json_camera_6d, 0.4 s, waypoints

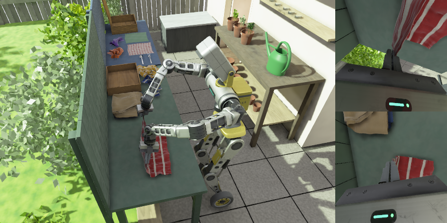R -182 25 1736, -25 49 84, 92 -14 35, 2. L -122 296 1427, -14 93 33, 97 5 25, 2. Base. Camera 2112, -3 -75 -66
{"right": {"position": [-0.182, 0.025, 1.736], "rotation": [-0.293, -0.862, 0.413, 0.924, -0.145, 0.354], "gripper": 0.002}, "left": {"position": [-0.122, 0.296, 1.427], "rotation": [-0.219, -0.355, 0.909, 0.966, 0.053, 0.253], "gripper": 0.002}, "base": [0.000, 0.000, 0.000]}

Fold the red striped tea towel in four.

{"right": {"position": [-0.152, 0.029, 1.742], "rotation": [-0.246, -0.879, 0.410, 0.919, -0.076, 0.388], "gripper": 0.000}, "left": {"position": [-0.102, 0.301, 1.432], "rotation": [-0.218, -0.362, 0.907, 0.949, 0.137, 0.283], "gripper": 0.000}, "base": [0.000, 0.000, 0.000]}
